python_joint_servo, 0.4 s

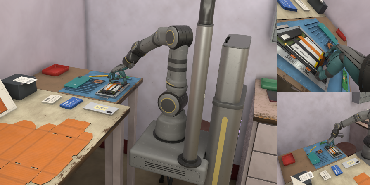R joints 7 -6 -32 123 36 39 -64, 394 -173 15, -1 4 -100, 100 2 -1, 25, tips 13 13 91, 13 64 92, 5 37 58. Torso joints 340. Base. Camera -214 1134 581, 32 -86 -39, -93 -36 3
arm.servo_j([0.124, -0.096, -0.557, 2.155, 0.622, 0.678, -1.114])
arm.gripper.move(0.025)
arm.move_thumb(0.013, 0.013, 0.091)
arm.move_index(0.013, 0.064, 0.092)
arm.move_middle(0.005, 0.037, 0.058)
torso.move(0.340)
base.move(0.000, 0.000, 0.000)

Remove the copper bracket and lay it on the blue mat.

arm.servo_j([0.125, -0.100, -0.554, 2.151, 0.613, 0.681, -1.103])
arm.gripper.move(0.010)
arm.move_thumb(0.013, 0.020, 0.090)
arm.move_index(0.014, 0.057, 0.090)
arm.move_middle(0.005, 0.038, 0.055)
